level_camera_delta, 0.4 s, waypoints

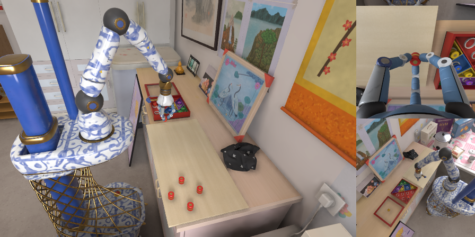R -49 638 945, -2 100 -1, 26 1 96, 20, tips 0 -18 146, 15 9 146, -15 9 146. Base. Camera 723, 2 56 83, 100 -4 0

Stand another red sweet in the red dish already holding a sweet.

R455504616500500501485t500509496i489493494m513492494 B500500500
